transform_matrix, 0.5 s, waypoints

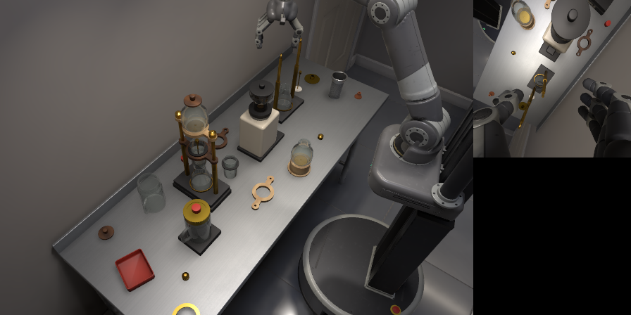R 638 -233 1226, 4 1 -100, 95 30 4, 110, tips 0 -67 176, 30 66 178, 0 66 178, -30 66 178. Base. Camera 260 1011 2064, 26 -59 -77, -91 -41 1
matrix: -0.299 0.953 0.040 0.638 0.954 0.299 0.011 -0.233 -0.001 0.041 -0.999 1.226; gripper: 0.110; thumb: 0.000 -0.067 0.176; index: 0.030 0.066 0.178; middle: 0.000 0.066 0.178; ring: -0.030 0.066 0.178
base: 0.000 0.000 0.000

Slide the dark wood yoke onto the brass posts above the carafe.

matrix: -0.393 0.919 0.021 0.652 0.919 0.393 0.005 -0.038 -0.003 0.021 -1.000 1.229; gripper: 0.111; thumb: 0.000 -0.068 0.176
